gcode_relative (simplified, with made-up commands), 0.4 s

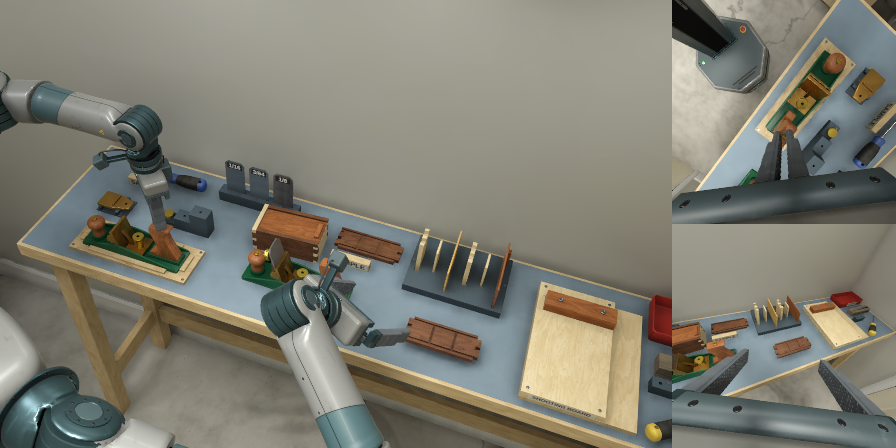R 565 -415 236, 73 -15 -67, -21 -98 0, 128. L 545 130 131, 0 -1 -100, 46 89 -1, 10. Base. Camera -80 -747 1200, 58 38 -72, 59 -81 4

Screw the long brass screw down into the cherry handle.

T2 G91 G1 X-0.2 Y-0.6 Z-0.2 A-0.4 B0.1 C-1.5 S0.0
